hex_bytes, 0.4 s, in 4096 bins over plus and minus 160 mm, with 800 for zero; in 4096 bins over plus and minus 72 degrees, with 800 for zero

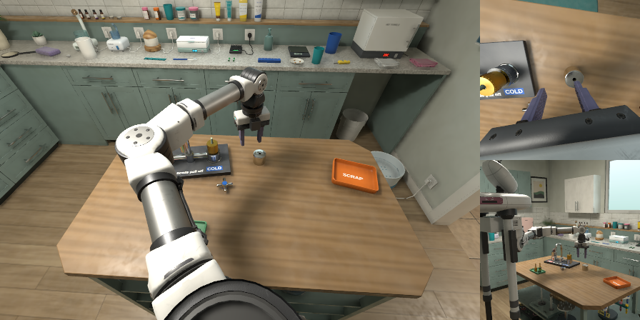R 39 499 587, 0 100 0, 96 0 28, 54. Base. Head -4 46. Camera 1459, 0 72 70, 100 0 0

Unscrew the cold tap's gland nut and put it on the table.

9223A164D7FF8039CC827800800800800800
